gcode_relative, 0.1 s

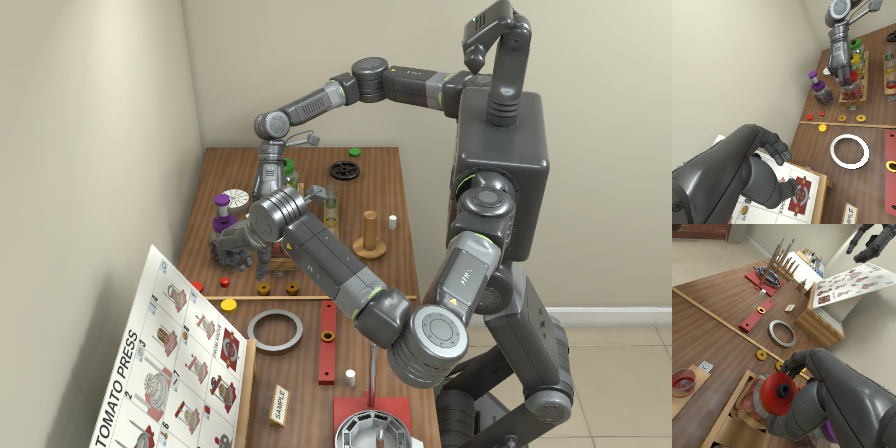R 476 -67 137, -1 -1 -100, -13 99 0, 59, tips 15 10 125, 24 84 125, 6 84 125, -10 40 65, -22 40 58. L 418 331 333, 0 0 -100, -82 57 0, 26, tips 14 -26 124, 24 -67 125, 6 -67 125, -10 -40 66, -22 -39 60. Base. Camera 111 1220 1191, 13 -77 -63, -99 -17 0

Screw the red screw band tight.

T1 G91 G1 X-0.3 Y1.1 Z0.1 A0.2 B0.1 C5.5 S53.3
T1 M100 (index) 0.0 3.7 0.0
T1 M100 (middle) 0.0 5.4 0.0
T2 G91 G1 X0.1 Y0.7 Z-0.2 A0.0 B0.0 C0.0 S26.2
